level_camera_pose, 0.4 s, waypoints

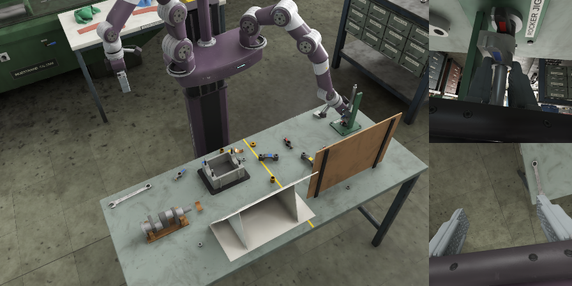R -432 862 1161, 0 100 0, 33 0 -94, 94. L 594 1274 1344, 65 74 15, -23 0 97, 25. Base. Camera 1364, -5 73 68, 100 7 0
R392716540500600500533500406094 L649818586565574515477500597025 B500500500

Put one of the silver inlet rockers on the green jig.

R392715540 L647818586565575513481500598040
